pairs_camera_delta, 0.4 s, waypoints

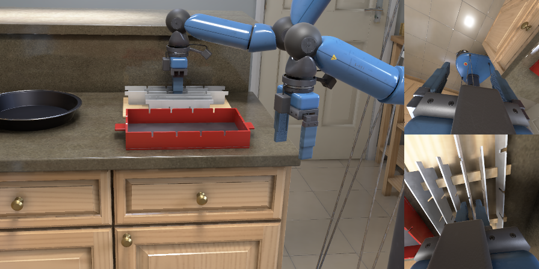R -76 -122 1656, -3 93 35, -12 -36 93, 20. L 195 21 1165, -3 94 35, -37 -34 86, 94. Base. Camera 507, 3 -94 -35

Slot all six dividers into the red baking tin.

R: position x=+0 y=+0 z=+0 grip=-20 | L: position x=+0 y=+0 z=+0 | base forward=+0 left=+0 turn_left=+0.0
